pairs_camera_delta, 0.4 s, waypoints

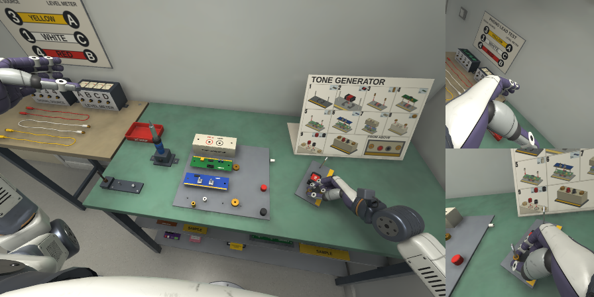R 293 141 620, -67 29 69, 32 -73 61, 0, tips 16 36 124, 16 57 125, 7 45 63, -10 43 56, -22 42 51. L -335 -156 392, 67 -29 68, 69 59 -42, 96, tips 15 12 123, 21 -106 124, 4 -106 125, -13 -107 122, -28 -104 102. Base. Camera 1446, 0 -65 -76

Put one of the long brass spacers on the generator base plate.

R: position x=+0 y=+4 z=+4 rotation rx=+0.0 ry=+0.1 rz=+0.0 grip=-1 thumb thumb_x=+0 thumb_y=+8 thumb_z=-3 index index_x=+1 index_y=-8 index_z=-3 middle middle_x=+0 middle_y=+0 middle_z=+1 ring ring_x=+0 ring_y=+0 ring_z=+0 little little_x=+0 little_y=+0 little_z=+0 | L: position x=+0 y=+0 z=+0 | base forward=+0 left=+0 turn_left=+0.0
